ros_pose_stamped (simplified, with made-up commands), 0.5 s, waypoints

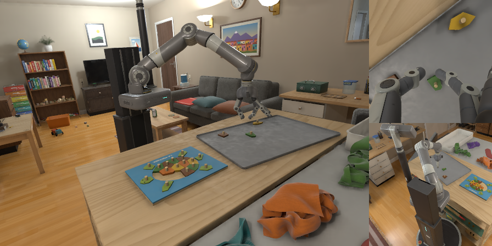R 591 338 97, -3 4 -100, 85 53 0, 20, tips 0 -23 176, 30 123 159, 0 20 178, -30 121 160. Base. Camera 1177 -728 476, -68 66 -32, 71 70 -8
pose: {position: {x: 0.5910, y: 0.3382, z: 0.0968}, orientation: {x: -0.483, y: -0.875, z: -0.012, w: 0.021}}
gripper: {position: 0.0196}
thumb: {thumb_x: 0.0000, thumb_y: -0.0228, thumb_z: 0.1759}
index: {index_x: 0.0303, index_y: 0.1227, index_z: 0.1589}
middle: {middle_x: 0.0000, middle_y: 0.0201, middle_z: 0.1778}
ring: {ring_x: -0.0303, ring_y: 0.1214, ring_z: 0.1600}
base: {forward: 0.0000, left: 0.0000, turn_left: 0.000}

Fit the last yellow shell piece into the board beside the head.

pose: {position: {x: 0.5963, y: 0.4693, z: 0.0777}, orientation: {x: -0.550, y: -0.835, z: 0.000, w: 0.001}}
thumb: {thumb_x: 0.0000, thumb_y: -0.0224, thumb_z: 0.1758}
index: {index_x: 0.0303, index_y: 0.1245, index_z: 0.1571}
middle: {middle_x: 0.0000, middle_y: 0.0202, middle_z: 0.1778}
ring: {ring_x: -0.0303, ring_y: 0.1254, ring_z: 0.1559}
